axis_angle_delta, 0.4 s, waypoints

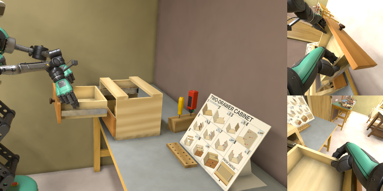R 482 -380 195, 41 4 -91, 7 -100 -1, 4, tips 14 36 124, 22 55 126, 5 55 126, -10 43 56, -22 42 51. L 463 -104 197, 41 3 -91, -7 100 0, 4, tips 16 -35 124, 25 -54 126, 5 -54 125, -10 -43 56, -22 -42 51. Base. Camera 414 -1664 646, 29 91 -30, 96 -29 5

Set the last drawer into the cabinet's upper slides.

right position: 1.7 0.3 0.1; rotation: 0.19 -0.98 0.00 1.1; gripper: 0.0; thumb: 0.5 3.0 -1.5; index: -0.2 -1.6 -0.7; middle: 0.0 -1.3 -0.7; ring: 0.0 0.0 0.0; little: 0.0 0.0 0.0
left position: 1.6 0.1 0.1; rotation: 0.19 -0.98 0.00 1.1; gripper: 0.0; thumb: 0.0 -2.9 -1.3; index: -0.7 2.2 -1.0; middle: 0.1 0.9 -0.4; ring: 0.0 0.1 0.0; little: 0.0 0.0 0.0
base: 0.0 0.0 0.0
